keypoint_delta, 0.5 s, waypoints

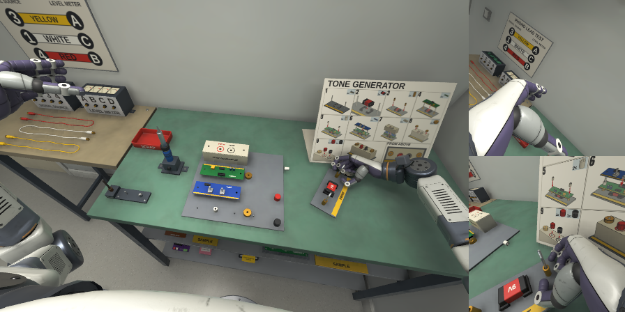R 362 581 400, -75 65 -15, -20 0 98, 21, tips 16 21 106, 17 72 108, 7 44 74, -10 40 65, -21 38 60. L -335 198 373, 67 33 67, 69 6 -72, 96, tips 15 12 123, 21 -106 124, 4 -106 125, -13 -107 122, -28 -104 102. Base. Camera 1446, 0 76 65, 100 0 0

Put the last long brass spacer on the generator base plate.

R495460500501500496499500504t500500500i500501500m500500500r500501501l500500502 L501500500 B500500500
